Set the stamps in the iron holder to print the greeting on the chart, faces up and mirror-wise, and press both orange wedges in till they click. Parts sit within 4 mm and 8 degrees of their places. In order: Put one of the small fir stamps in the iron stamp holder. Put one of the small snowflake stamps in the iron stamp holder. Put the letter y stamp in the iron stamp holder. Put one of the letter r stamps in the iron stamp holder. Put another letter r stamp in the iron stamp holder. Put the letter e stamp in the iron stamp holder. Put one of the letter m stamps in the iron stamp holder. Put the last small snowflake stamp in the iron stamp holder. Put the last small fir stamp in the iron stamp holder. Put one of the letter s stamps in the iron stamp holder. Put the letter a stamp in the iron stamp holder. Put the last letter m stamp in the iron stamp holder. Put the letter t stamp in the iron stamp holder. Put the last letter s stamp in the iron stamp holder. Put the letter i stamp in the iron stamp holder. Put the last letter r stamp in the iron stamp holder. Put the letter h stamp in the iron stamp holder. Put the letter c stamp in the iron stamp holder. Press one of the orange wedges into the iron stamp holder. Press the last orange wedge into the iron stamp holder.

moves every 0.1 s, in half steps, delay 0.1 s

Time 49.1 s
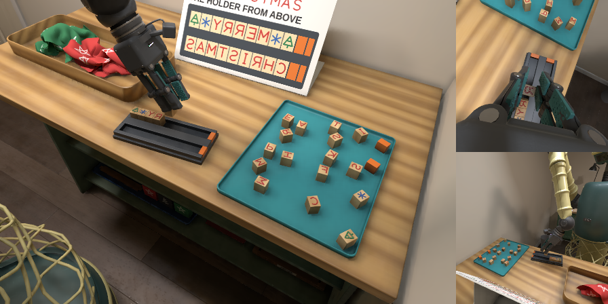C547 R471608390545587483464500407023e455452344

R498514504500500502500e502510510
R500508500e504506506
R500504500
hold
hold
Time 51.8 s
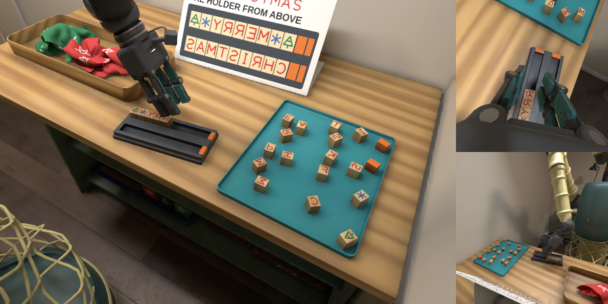C547 R477609392540590483462500408035e464455336

R620486515512516524500e601546393
R624494515514518526500e601562399
R624498515516516526500e593574407
R622502515516516524500e581580419
R620504513516514522500e569582435
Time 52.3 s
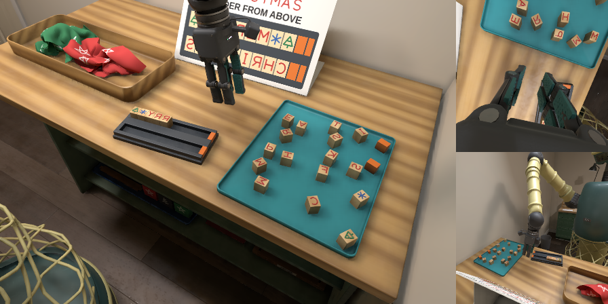C547 R510606395515598491448500414035e490472309

R614506515514512518500e554576452
R592514513510510512500e540566474
R566520511508506508500
R534524506
R510522504
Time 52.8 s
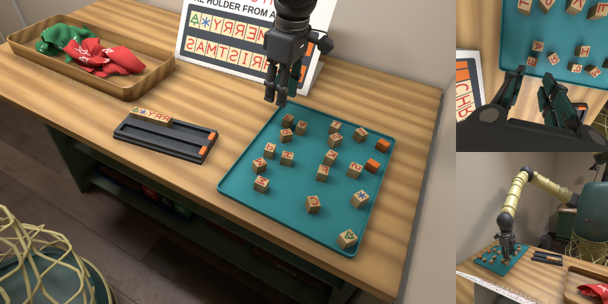C547 R536609398499600500441499420035e501489302

R500514502
R498508502
hold
R500502500
hold
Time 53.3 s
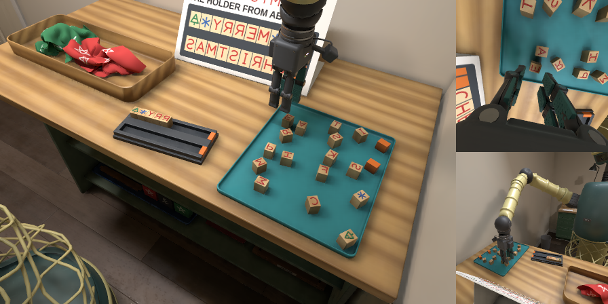C547 R536613398500600500441500419035e501490303

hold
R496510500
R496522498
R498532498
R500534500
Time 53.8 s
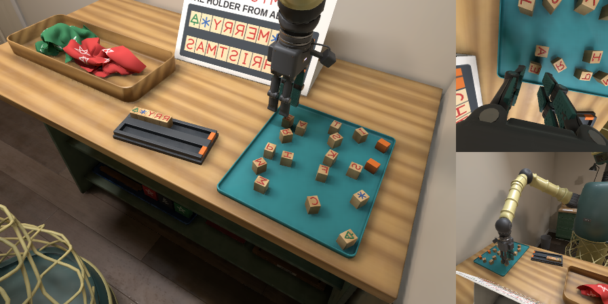C547 R536617398500600500441500419035e501492304

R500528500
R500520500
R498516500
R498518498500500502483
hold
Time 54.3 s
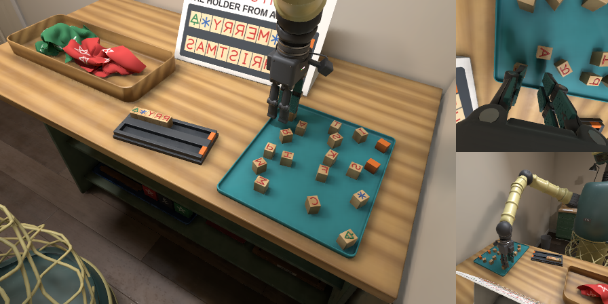C547 R536620398501600501441502419034e502493306

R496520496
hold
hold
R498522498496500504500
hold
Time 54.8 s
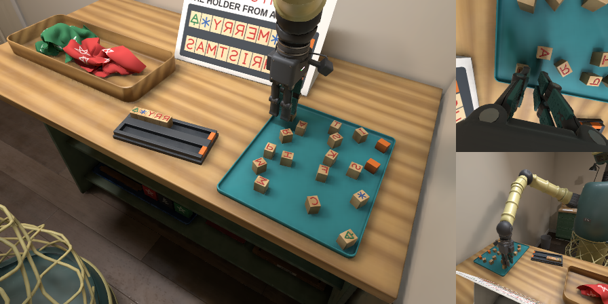C547 R536620398502600501441502419018e502493306

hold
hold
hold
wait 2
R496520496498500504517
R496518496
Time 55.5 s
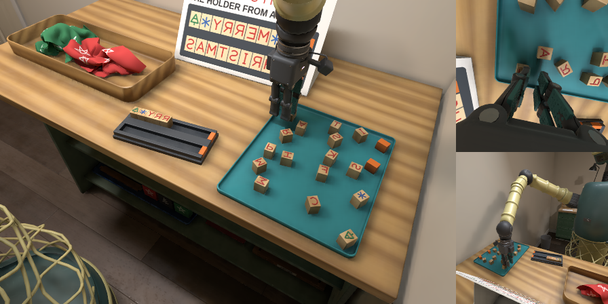C547 R536620398502600501441502419022e502493306

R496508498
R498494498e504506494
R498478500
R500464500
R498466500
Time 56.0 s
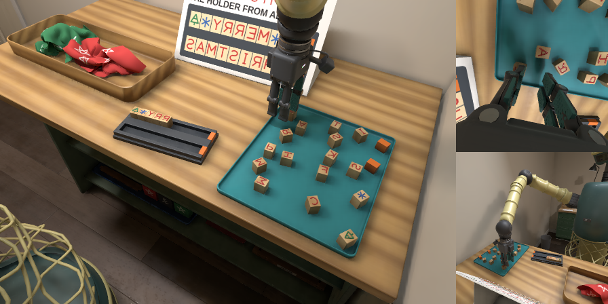C547 R536616398500600500441501419035e501492304

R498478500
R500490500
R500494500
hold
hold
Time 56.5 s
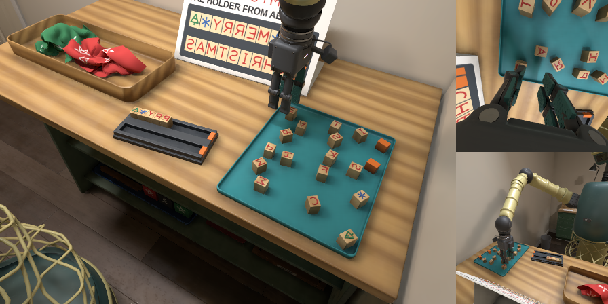C547 R536613398500600500441500419035e501490303

hold
hold
R500488500
R500476500
R500480502
hold
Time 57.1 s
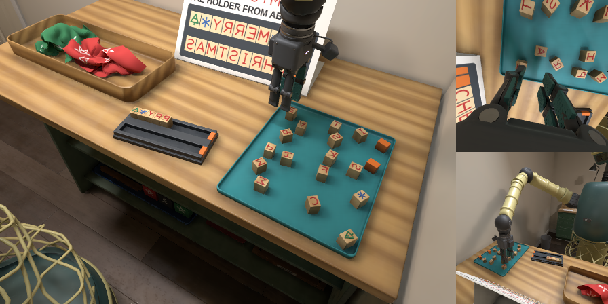C547 R536610398500600500441500419035e500488302

R500510500
R500518500
R498516500
R498510500
hold
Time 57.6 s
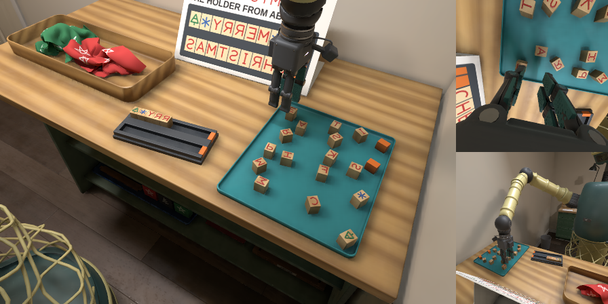C547 R536613398500600500441500419035e501489303

hold
hold
R500484500
R500466500498500500540e496488492
R500442500496500494540e486468496
